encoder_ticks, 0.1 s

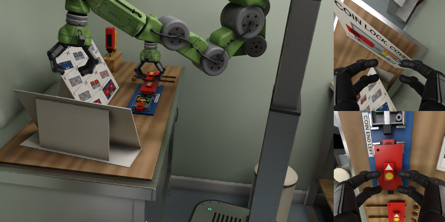R joints -22 -8 77 44 117 152 127, 488 -33 68, -2 0 -100, 98 19 -2, 33, tips 18 -25 131, 18 25 131, -18 24 130, -18 -25 131. L joints 39 40 70 13 117 151 -61, 522 559 265, 11 9 -99, 75 65 14, 45, tips 18 31 131, 18 -30 131, -18 -30 131, -18 29 130. Torso joints 738. Base. Camera -54 1448 621, 26 -87 -41, -95 -32 6
1801,1959,2925,2551,3378,3778,3497,33,18,-25,131,18,25,131,-18,24,130,-18,-25,131,2495,2500,2840,2193,3384,3765,1355,45,18,31,131,18,-30,131,-18,-30,131,-18,29,130,738,0,0,2048

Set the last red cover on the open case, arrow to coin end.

1811,1957,2953,2529,3367,3790,3476,33,18,-24,131,18,24,131,-18,24,130,-18,-25,130,2495,2496,2838,2198,3386,3763,1357,45,18,30,131,18,-30,131,-18,-29,130,-18,29,130,740,0,0,2048
